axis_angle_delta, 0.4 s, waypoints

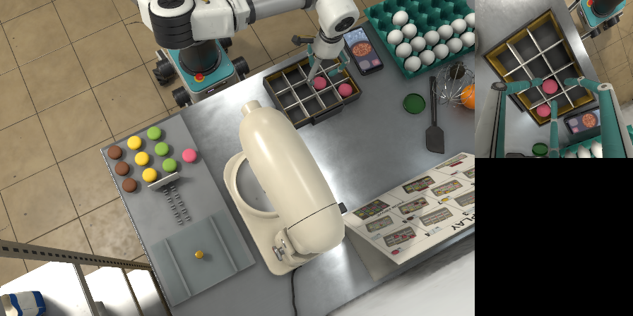R 551 184 74, 0 0 -100, -47 88 0, 55, tips 0 -34 199, 28 16 199, -31 18 200. Base. Camera 966 -275 1189, -26 11 -96, 48 87 -3

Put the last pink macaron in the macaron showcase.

position: -0.7 -14.7 2.8; rotation: 0.29 0.96 0.01 0.1; gripper: 5.7; thumb: 0.0 -0.1 0.0; index: 0.3 0.2 0.1; middle: 0.1 -0.1 0.0
base: 0.0 0.0 0.0
